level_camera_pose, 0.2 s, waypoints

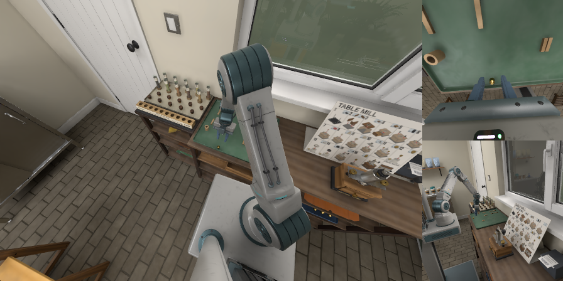R 62 696 418, -8 98 -20, 91 -1 -41, 36. Base. Camera 754, 0 87 50, 100 0 0
R516674354492598480591499459036 B500500500

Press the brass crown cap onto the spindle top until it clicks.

R515674354492598481591500460036
